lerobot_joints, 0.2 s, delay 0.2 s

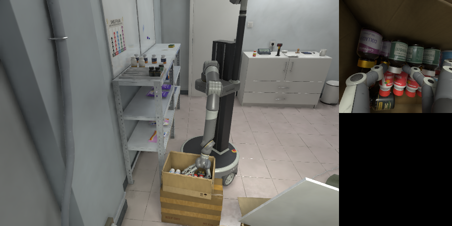R joints -47 90 -3 84 35 -18 63, 503 357 449, 38 11 -92, 70 -68 20, 38, tips 0 -33 176, 30 122 159, 0 28 178, -30 124 157. Torso joints 740. Base. Camera 1325 1140 1577, -53 -72 -46, -80 60 -3
{"j1.pos": -46.8, "j2.pos": 89.6, "j3.pos": -3.3, "j4.pos": 84.1, "j5.pos": 35.4, "j6.pos": -18.5, "j7.pos": 62.9, "grip.pos": 25, "thumb_x.pos": 0.0, "thumb_y.pos": -32.9, "thumb_z.pos": 176.0, "index_x.pos": 30.3, "index_y.pos": 122.2, "index_z.pos": 159.2, "middle_x.pos": 0.0, "middle_y.pos": 28.5, "middle_z.pos": 177.7, "ring_x.pos": -30.3, "ring_y.pos": 124.4, "ring_z.pos": 157.0, "t1.pos": 740.3, "forward.pos": 0.0, "left.pos": 0.0, "turn_left.pos": 0.0}

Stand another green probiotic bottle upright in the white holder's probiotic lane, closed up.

{"j1.pos": -46.5, "j2.pos": 89.9, "j3.pos": -3.2, "j4.pos": 83.8, "j5.pos": 35.2, "j6.pos": -18.6, "j7.pos": 62.9, "grip.pos": 27, "thumb_x.pos": 0.0, "thumb_y.pos": -33.2, "thumb_z.pos": 176.0, "index_x.pos": 30.3, "index_y.pos": 125.6, "index_z.pos": 156.0, "middle_x.pos": 0.0, "middle_y.pos": 31.5, "middle_z.pos": 178.7, "ring_x.pos": -30.3, "ring_y.pos": 124.4, "ring_z.pos": 157.1, "t1.pos": 740.2, "forward.pos": 0.0, "left.pos": 0.0, "turn_left.pos": 0.0}
